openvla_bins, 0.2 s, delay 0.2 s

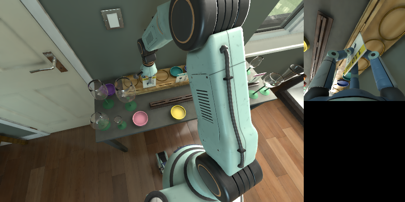R -17 -124 758, 0 48 88, -23 -86 46, 0, tips 0 -8 146, 5 4 145, -5 4 146. Base. Head -14 62. Camera 717, 0 -47 -88

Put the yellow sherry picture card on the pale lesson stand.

128 129 131 128 128 128 84 128 128 128 128 128 128 128 128 128 128 128 128 128 128
